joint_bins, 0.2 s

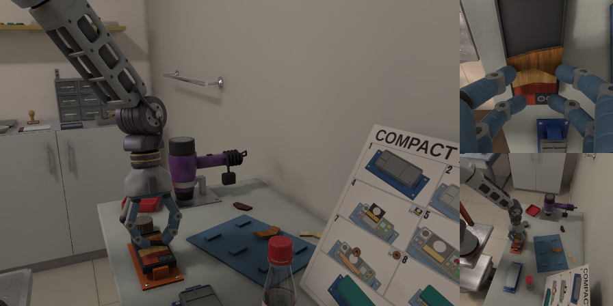R joints -21 11 134 -13 39 32, 627 96 65, 0 -16 -99, 100 0 0, 41, tips 18 -28 147, 18 28 147, -18 20 145, -18 -19 145. Torso joints 405. Base. Camera 498 -600 436, 38 88 -27, 92 -40 -1

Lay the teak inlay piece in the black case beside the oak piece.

128 128 129 128 128 128 53 128 128 128 128 128 128 128 128 128 128 128 128 128 128 128 128
